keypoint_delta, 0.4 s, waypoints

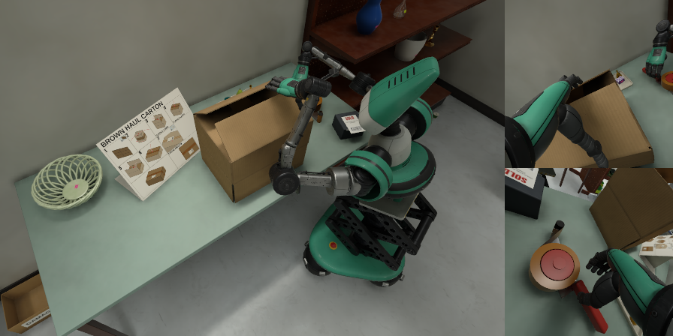R 262 1024 1276, -1 100 0, -27 -1 -96, 52, tips 15 13 124, 21 80 125, 4 80 125, -12 81 122, -27 83 109. L 140 735 868, -2 97 25, 64 20 -74, 96, tips 15 36 106, 22 -129 107, 3 -130 109, -12 -131 104, -31 -125 83. Base. Camera 1104, 0 80 60, 100 -1 0

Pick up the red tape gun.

R499515501498501496501501505t500501500i500499500m500499500r500499500l500499500 L500500500t500500500i500500500m500500500r500500500l500499500 B500500500
